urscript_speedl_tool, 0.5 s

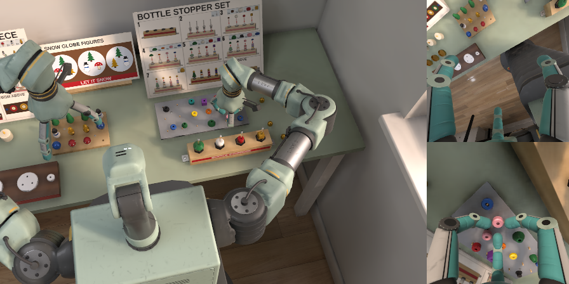R 91 1290 792, 0 100 0, -84 0 -54, 26, tips 0 -21 133, 18 11 132, -18 10 133. L -332 940 540, 0 100 0, 98 0 22, 142, tips 0 82 147, 71 -41 147, -71 -41 147. Base. Camera 1315, 3 88 47, 100 -3 0

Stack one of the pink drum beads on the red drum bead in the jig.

speedl(in_tool([0.000, 0.001, 0.008, 0.00, 0.00, 0.00]), a=5) # right
rq_move(223) # right
set_thumb([0.000, 0.010, 0.000]) # right
set_index([-0.006, -0.003, -0.001]) # right
set_middle([0.010, -0.004, 0.000]) # right
speedl(in_tool([0.000, 0.000, 0.000, 0.00, 0.00, 0.00]), a=5) # left
rq_move(0) # left
set_thumb([0.000, 0.000, 0.000]) # left
set_index([0.000, 0.000, 0.000]) # left
set_middle([0.000, 0.000, 0.000]) # left
set_base([0.000, 0.000, 0.000])
